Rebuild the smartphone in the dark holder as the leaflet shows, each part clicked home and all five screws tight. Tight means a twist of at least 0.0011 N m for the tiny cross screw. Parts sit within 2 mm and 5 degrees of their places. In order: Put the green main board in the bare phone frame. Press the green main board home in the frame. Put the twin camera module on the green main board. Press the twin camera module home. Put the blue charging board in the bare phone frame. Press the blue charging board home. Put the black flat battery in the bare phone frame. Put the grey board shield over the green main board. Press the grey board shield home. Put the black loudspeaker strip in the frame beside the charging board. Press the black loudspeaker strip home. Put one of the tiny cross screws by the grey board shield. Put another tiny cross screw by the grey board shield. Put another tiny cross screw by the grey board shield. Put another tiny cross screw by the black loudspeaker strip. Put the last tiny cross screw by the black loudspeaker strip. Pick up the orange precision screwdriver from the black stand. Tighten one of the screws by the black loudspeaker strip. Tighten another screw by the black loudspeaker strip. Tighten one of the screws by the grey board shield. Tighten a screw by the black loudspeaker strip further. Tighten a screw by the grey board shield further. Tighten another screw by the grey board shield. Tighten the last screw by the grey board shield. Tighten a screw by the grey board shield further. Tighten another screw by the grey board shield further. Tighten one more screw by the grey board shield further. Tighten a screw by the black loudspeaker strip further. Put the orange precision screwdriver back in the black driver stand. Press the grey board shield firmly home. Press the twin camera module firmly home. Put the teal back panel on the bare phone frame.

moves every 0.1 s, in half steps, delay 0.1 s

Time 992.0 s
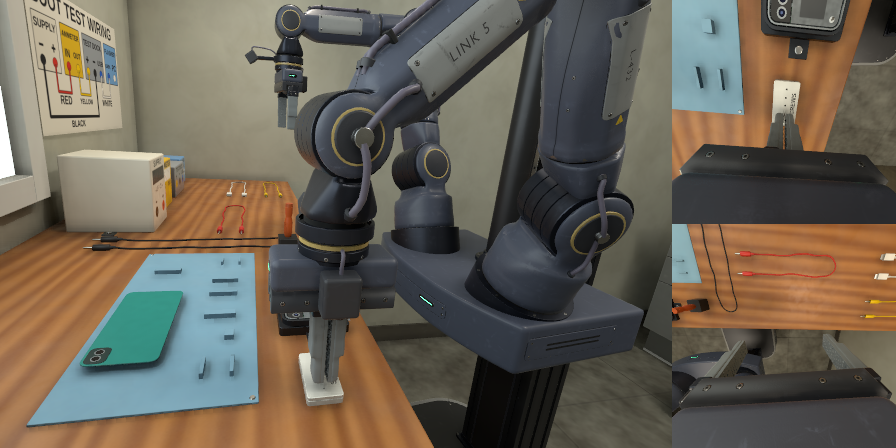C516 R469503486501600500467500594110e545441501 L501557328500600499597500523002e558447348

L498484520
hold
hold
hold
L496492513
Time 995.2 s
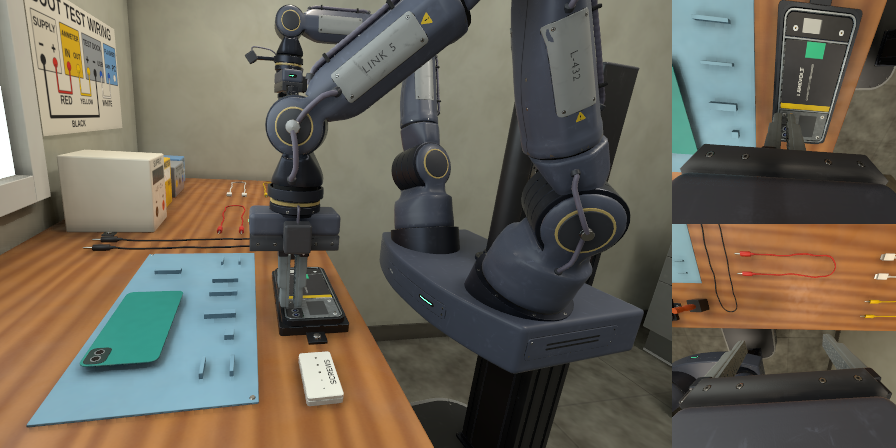C516 R469503486501600500467500594110e545441501 L489558363500600500597500523007e548447362

hold
L503492500
L504484496
L511478477
L520478453
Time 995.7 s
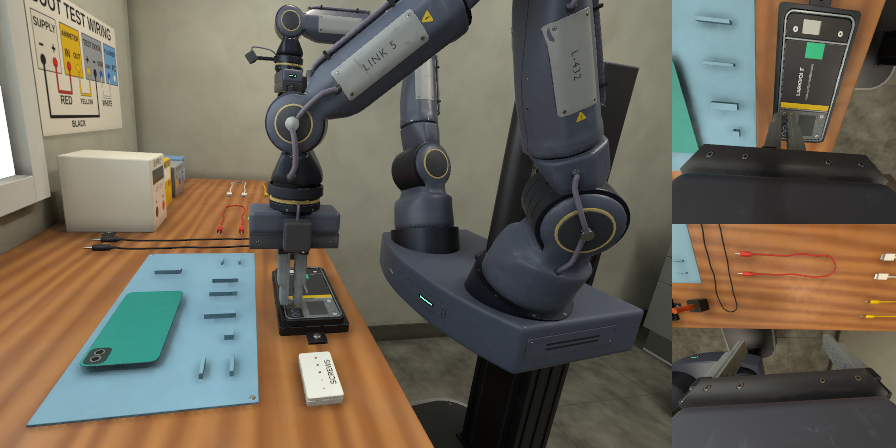C516 R469503486501600500467500594110e545441501 L489556362500600500597500523007e550446361

L528486433
L533492420
L534498413
L534502416
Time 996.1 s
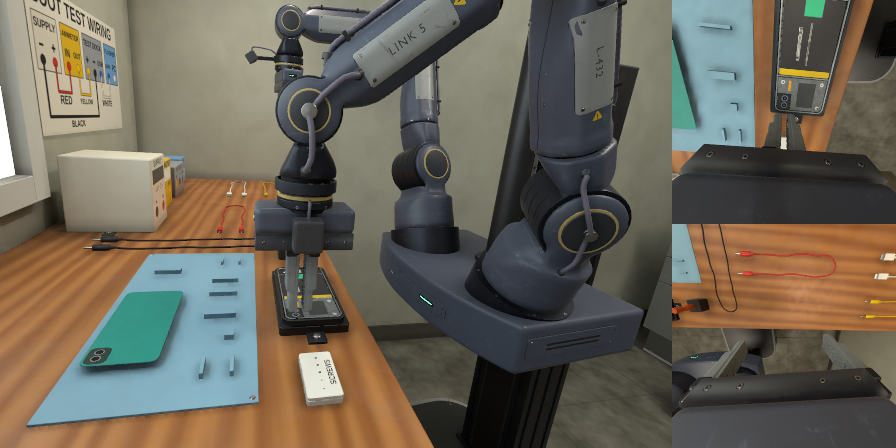C516 R469503486501600500467500594110e545441501 L494553348500600500597500523007e556445354

L531506424
L527506434
L522508452
L515510467
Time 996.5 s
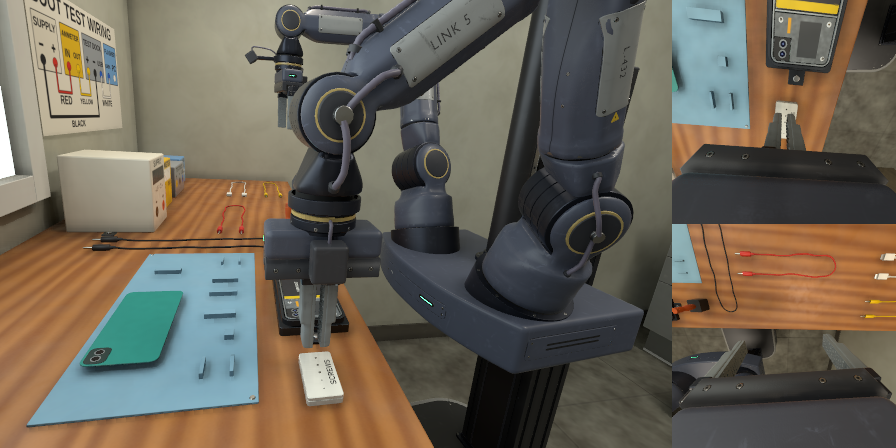C516 R469503486501600500467500594110e545441501 L500554333500600500597500523007e558446350

hold
L503502494
hold
hold
L501512501
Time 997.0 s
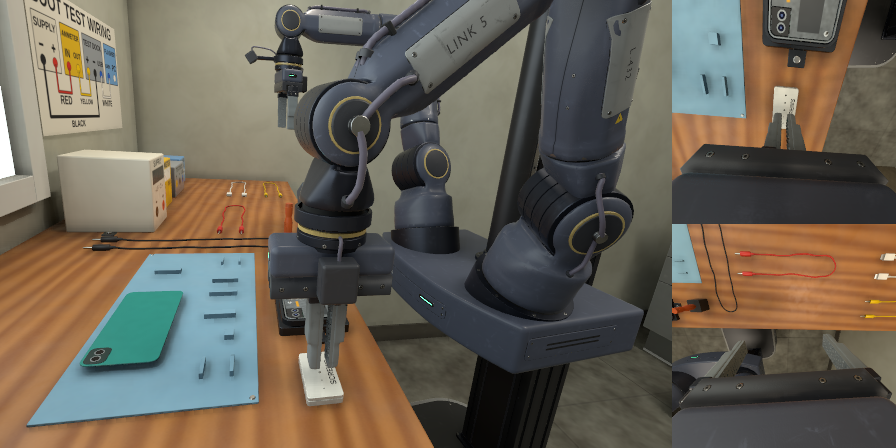C516 R469503486501600500467500594110e545441501 L501556330500600500597500523007e558446349

L501524501
L501524501
L501512501
L501504501
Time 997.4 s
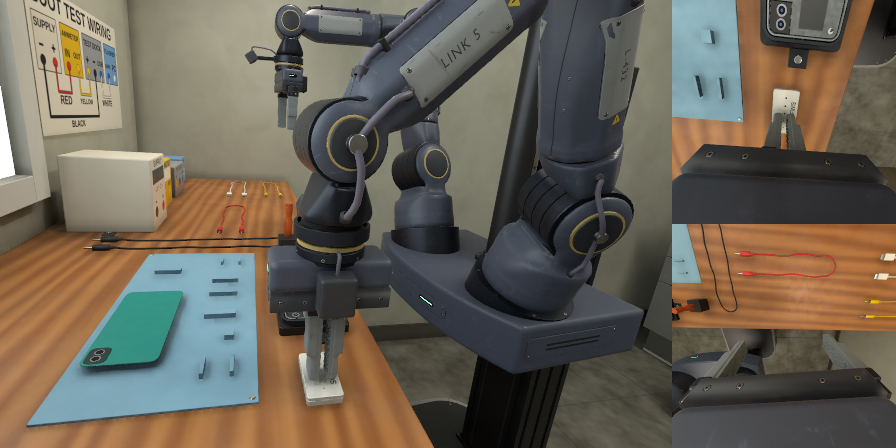C516 R469503486501600500467500594110e545441501 L501560330500600500597500523007e555447348

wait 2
L501500501500500500503
L501500501500500500503
L501500501500500500503
L501500501500500500503
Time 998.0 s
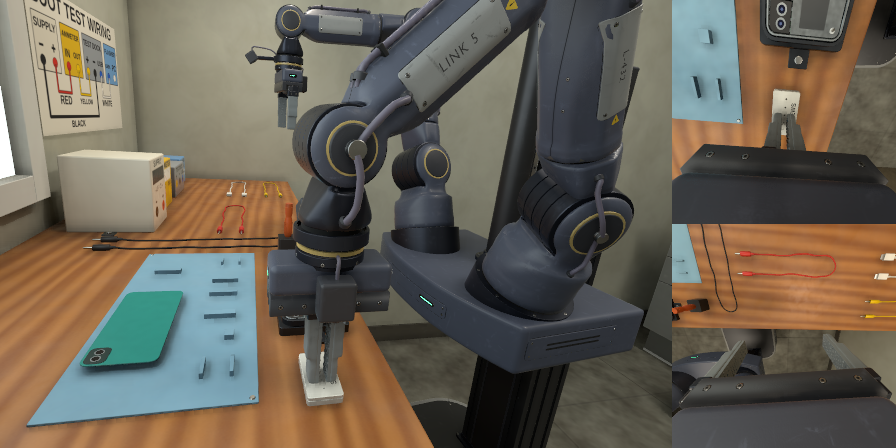C516 R469503486501600500467500594110e545441501 L501560330500600500597500523008e555447348

L500500500500500500496
hold
hold
hold
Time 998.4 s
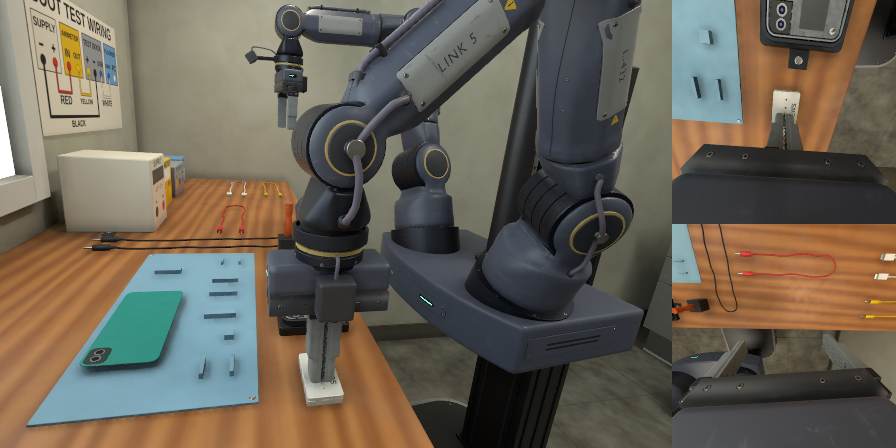C516 R469503486501600500467500594110e545441501 L501560330500600500597500523002e555447348

hold
hold
L503498500
hold
hold
L501498501
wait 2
L501498499
hold
L501500499
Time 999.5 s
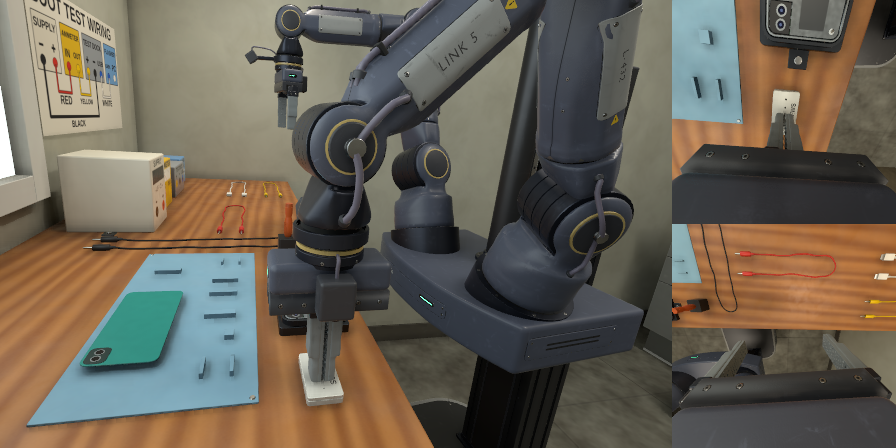C516 R469503486501600500467500594110e545441501 L501560330500600500597500523002e555447349

L501502499
hold
hold
hold
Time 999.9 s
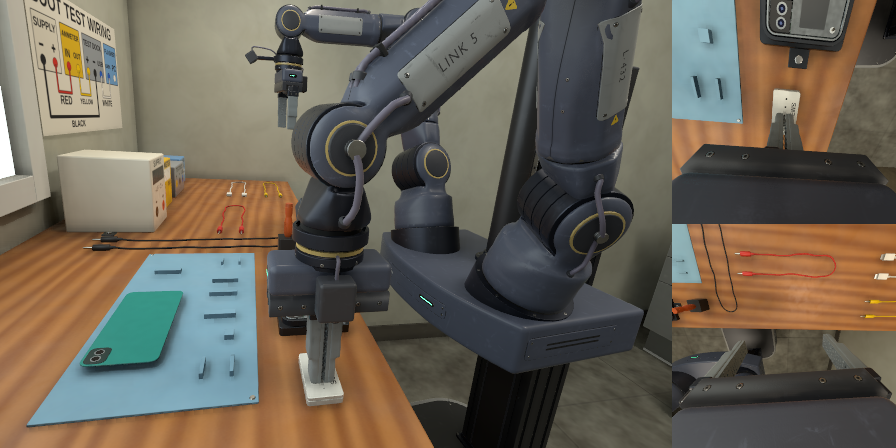C516 R469503486501600500467500594110e545441501 L501560330500600500597500523002e555448348

L501498501
L501494501
L501492501
L503486500
L501482501
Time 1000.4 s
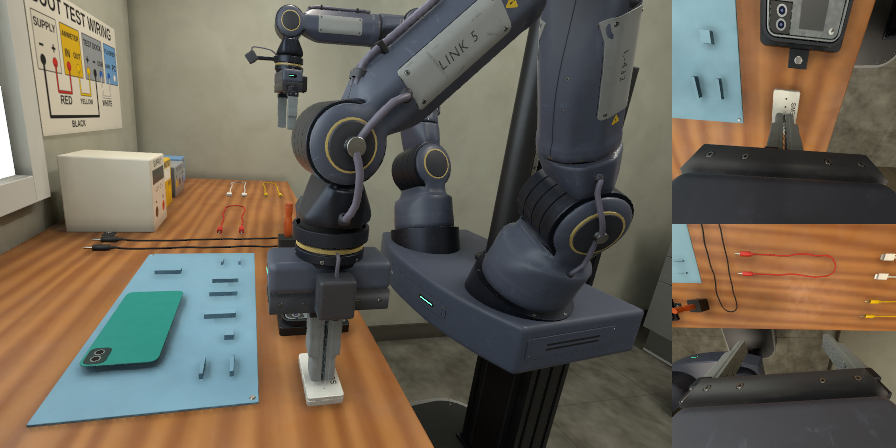C516 R469503486501600500467500594110e545441501 L501559330500600500597500523002e556447349

L499478513
L495478523
L498486520
L500494508
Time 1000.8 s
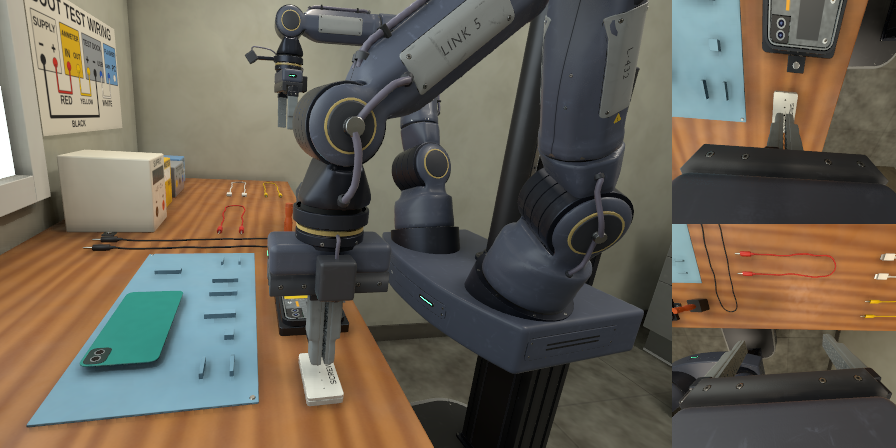C516 R469503486501600500467500594110e545441501 L500555333500600500597500523002e558446350

hold
hold
L502492513
L502484530
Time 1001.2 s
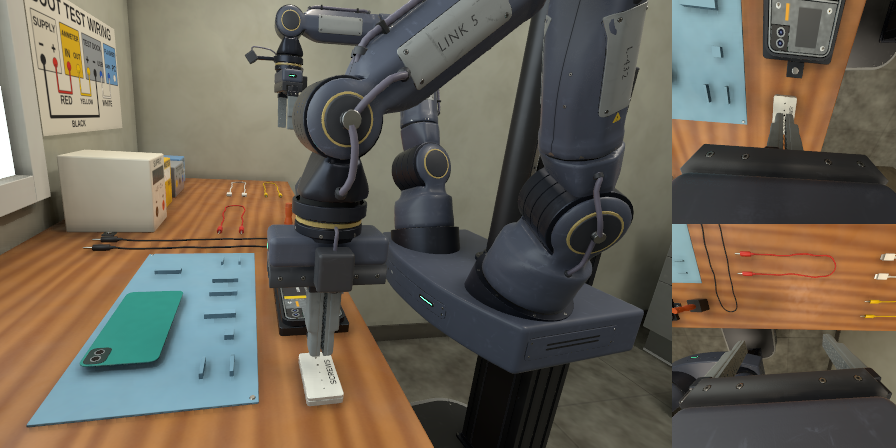C516 R469503486501600500467500594110e545441501 L500554334500600500597500523002e558445351

L505484552
L505490569
L506496586
L507500593e503492520
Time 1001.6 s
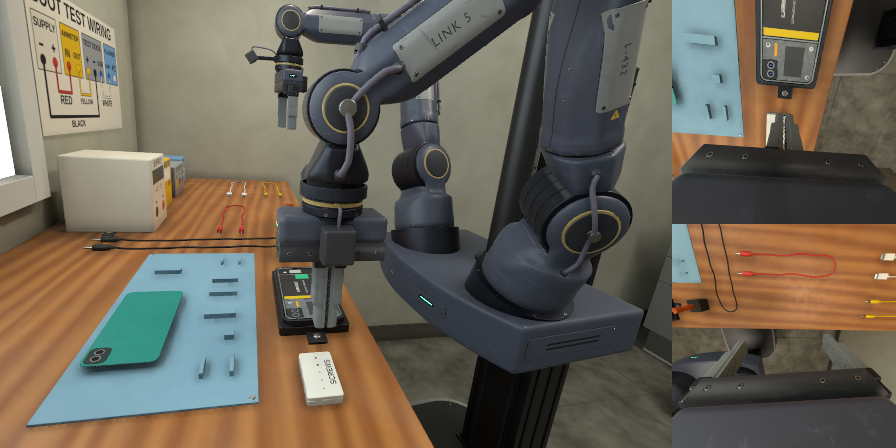C516 R469503486501600500467500594110e545441501 L501552348500600500597500523002e561443355

L509506592e500494520
L507510576
L505516558
L505516538
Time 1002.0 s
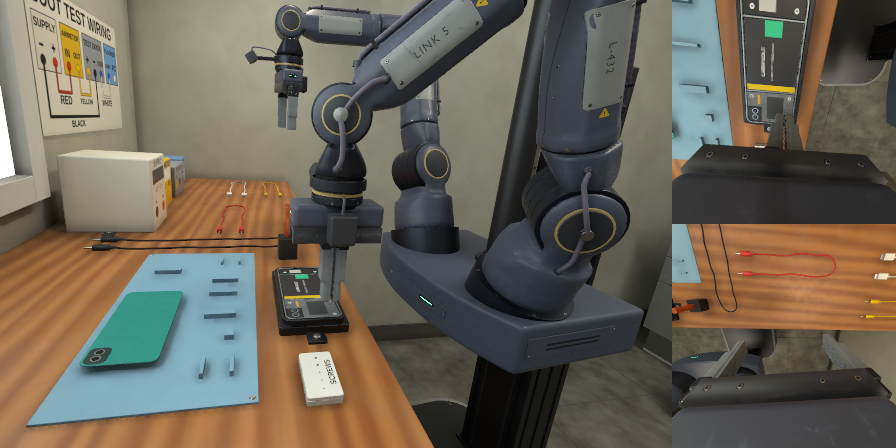C516 R469503486501600500467500594110e545441501 L502554364500600499597500523002e560442359

L503510520
hold
hold
hold
hold
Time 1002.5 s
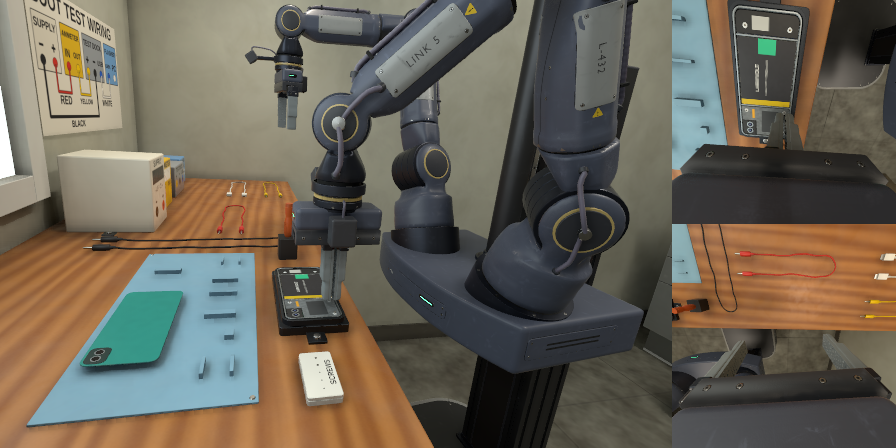C516 R469503486501600500467500594110e545441501 L502556366500600500597500523002e558443360

L501504499
L501508499
hold
hold
hold
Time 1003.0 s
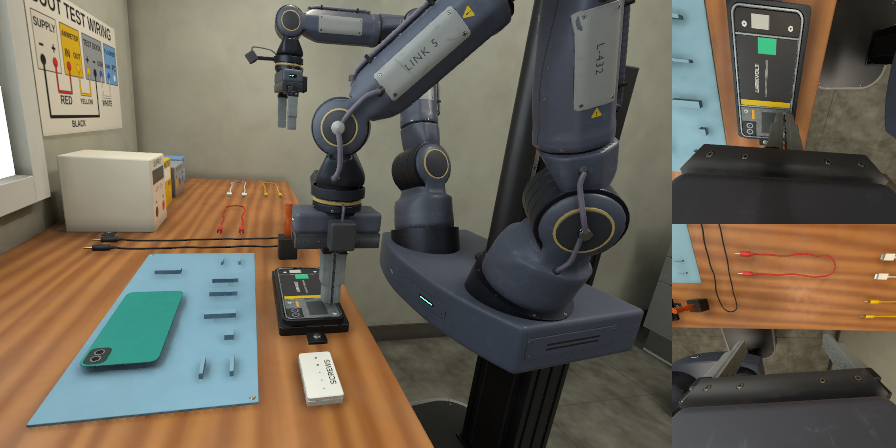C516 R469503486501600500467500594110e545441501 L502557366500600500597500523002e558443360

hold
L503496500
hold
L503500500
hold
